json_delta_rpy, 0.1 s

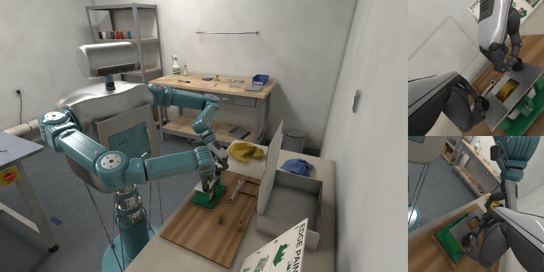R 484 75 118, 0 0 -100, -33 94 0, 2, tips 18 33 106, 20 57 108, 7 44 65. L 466 197 116, 0 0 -100, -100 1 0, 2, tips 18 -34 106, 18 -58 107, 7 -45 63. Base. Camera 907 -539 721, -52 73 -45, 82 57 -2

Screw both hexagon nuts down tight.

{"right": {"rotation": {"roll": -0.1, "pitch": -0.1, "yaw": -9.6}, "grip": 0.00}, "left": {"rotation": {"roll": 0.1, "pitch": -0.2, "yaw": -9.5}, "grip": 0.01}}
